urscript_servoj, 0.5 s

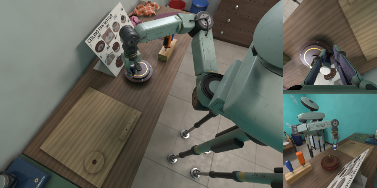R joints 59 109 -74 116 -66 94 -91, 631 27 948, 0 1 -100, 46 89 1, 20. Torso joints 605. Base. Camera 310 399 1602, 27 -38 -88, -82 -57 -1
servoj([1.0299, 1.8997, -1.2985, 2.0292, -1.1515, 1.6474, -1.5966])
rq_move(212)
set_torso([0.605])
set_base([0.000, 0.000, 0.0000])

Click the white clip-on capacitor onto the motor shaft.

servoj([1.1584, 1.9245, -1.3427, 1.9206, -1.1595, 1.6501, -1.4639])
rq_move(255)
set_torso([0.606])
